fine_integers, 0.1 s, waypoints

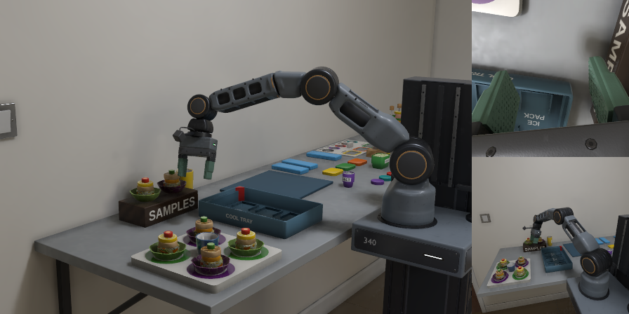R 346 -515 152, 30 9 -95, 31 -95 0, 68. Base. Camera 1643 626 609, -77 -59 -23, -61 79 1
34646,-51465,15234,-30183,-4728,-4846,6789,0,0,0

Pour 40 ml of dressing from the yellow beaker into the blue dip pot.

31971,-54397,15691,-30356,-2601,-6133,6789,71,0,-3
